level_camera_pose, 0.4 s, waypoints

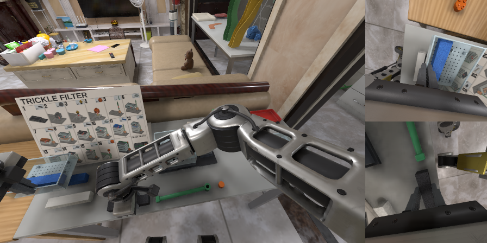R -160 524 112, 0 100 0, 17 0 -99, 28. L -455 433 124, 0 100 0, -17 0 98, 3. Base. Camera 1314, 0 74 68, 100 0 0
R460631278500600500517500401028 L386608281500600500483500598003 B500500500

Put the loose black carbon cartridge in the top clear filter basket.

R460626278500600500517500401000 L386608281500600500483500598000
